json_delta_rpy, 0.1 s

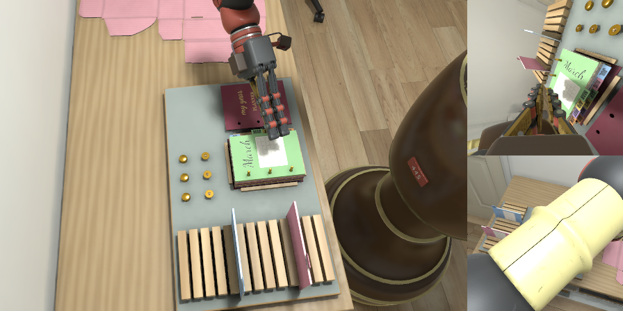R 469 -159 888, -4 89 -46, 24 -44 -87, 8. Base. Camera 670 167 1555, -14 -40 -91, -95 30 1

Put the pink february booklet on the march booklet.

{"arm": {"position": {"x": 0.9, "y": 10.6, "z": 3.5}, "rotation": {"roll": -2.6, "pitch": -1.7, "yaw": 2.8}, "grip": 0.07}}
